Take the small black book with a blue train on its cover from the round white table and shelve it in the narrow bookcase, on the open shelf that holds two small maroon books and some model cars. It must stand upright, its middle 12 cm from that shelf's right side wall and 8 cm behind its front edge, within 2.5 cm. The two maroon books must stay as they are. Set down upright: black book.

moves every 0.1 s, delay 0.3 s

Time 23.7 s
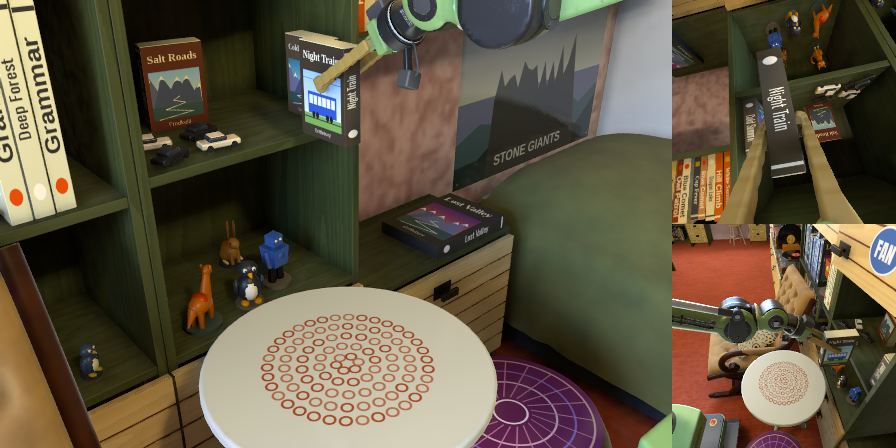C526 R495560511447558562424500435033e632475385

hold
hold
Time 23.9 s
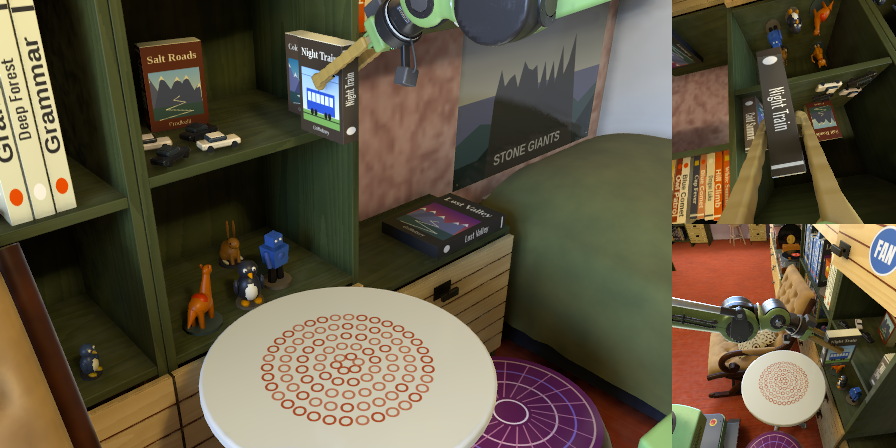C526 R494559512447557562424500435033e631476386

hold
R502499501
hold
R502499501
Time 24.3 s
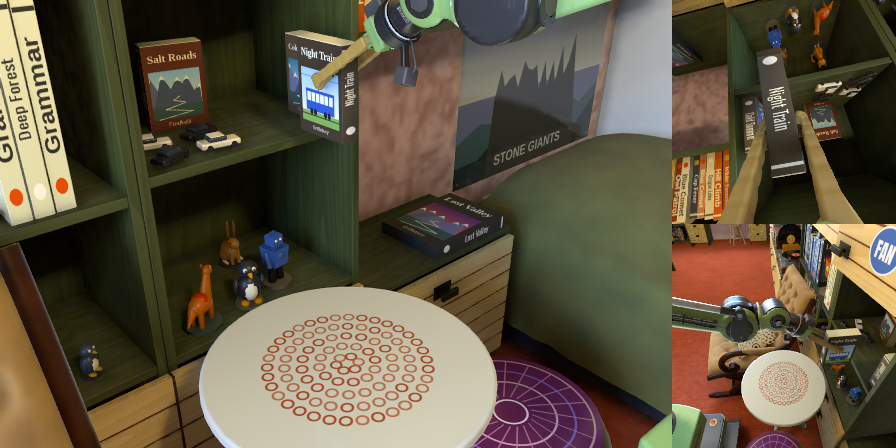C526 R494559512447557562424500435033e631476386

hold
hold
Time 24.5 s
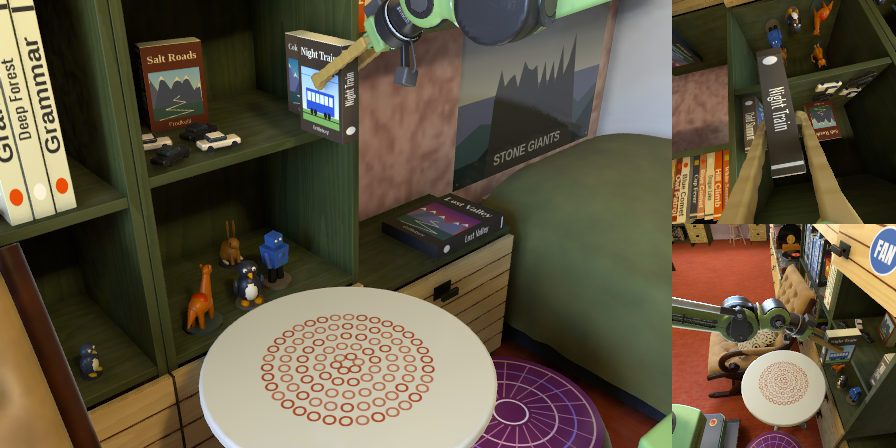C526 R494559512447557562424500435033e631476386

R497500507
R491500514
R484501523
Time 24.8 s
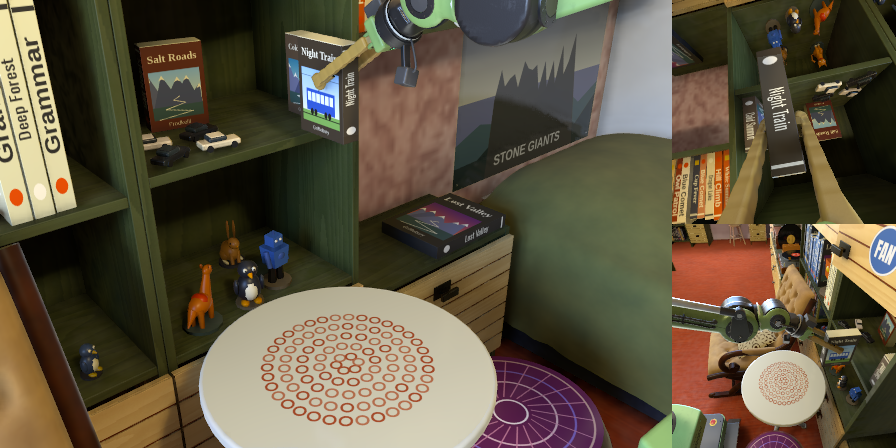C526 R495559512447557562424500435033e631476386

R479500530500500501500
R475501536
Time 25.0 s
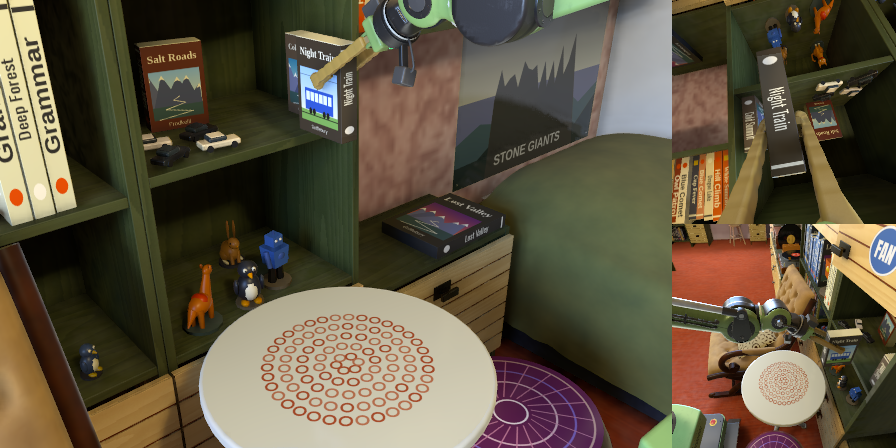C526 R493559514447557562424500435033e630476387

R473501537
R473502536
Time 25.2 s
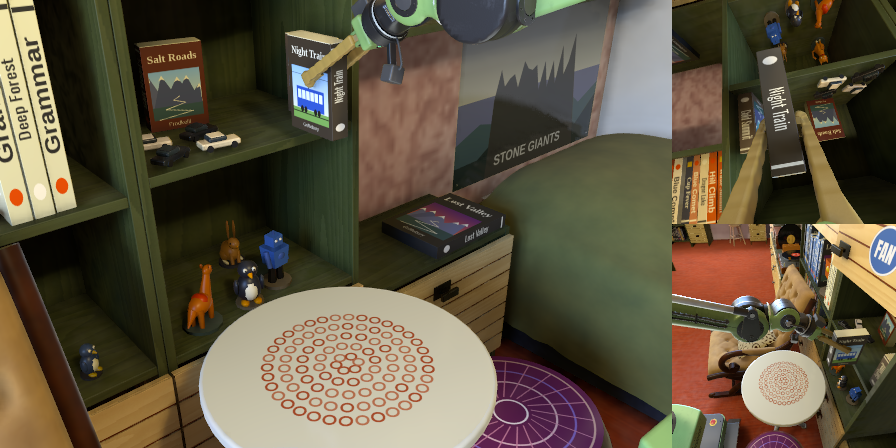C526 R489560519447557562424500435033e626476390

R475502535
R479501530
